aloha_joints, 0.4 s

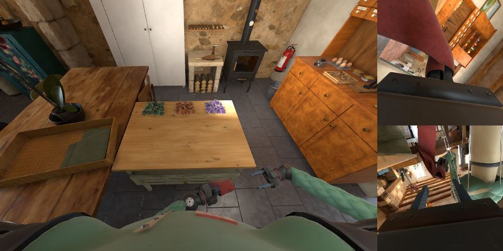R joints -16 64 -27 99 147 -82 55, 358 -385 844, -25 97 0, -97 -25 0, 59. L joints -12 23 -56 116 90 -10 29, 321 -202 868, 36 -93 0, 42 16 89, 4. Torso joints 854. Base. Head 0 50. Camera 131 -6 1609, 64 0 -77, 0 -100 0
[-0.209, 0.393, -0.975, 2.025, 1.578, -0.180, 0.501, 0.03, -0.278, 1.113, -0.476, 1.724, 2.558, -1.428, 0.958, 0.53, 0.854, 0.000, 0.000, 0.000, -0.002, 0.872]

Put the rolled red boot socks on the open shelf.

[-0.209, 0.393, -0.975, 2.025, 1.578, -0.180, 0.500, 0.00, -0.278, 1.114, -0.476, 1.724, 2.558, -1.428, 0.958, 0.53, 0.854, 0.000, 0.000, 0.000, -0.002, 0.872]
